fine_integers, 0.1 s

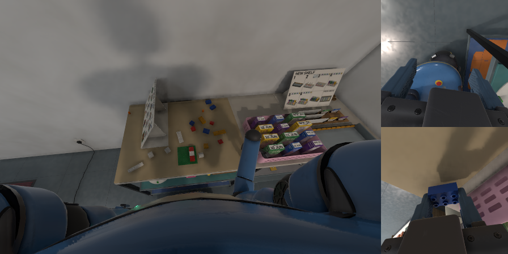R 340 -407 892, -16 -20 -97, 75 -66 1, 46. L 121 452 601, 0 0 -100, 98 -18 0, 94. Base. Camera 100 -8 1681, 54 -6 -84, -11 -99 0
33993,-40656,89182,27429,12383,-3525,4646,12066,45203,60068,24090,20163,-19,9400,0,0,0

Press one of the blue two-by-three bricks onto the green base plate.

34102,-39201,90582,28383,11220,-2766,3546,12068,45213,60059,24086,20161,-21,9400,1,11,3
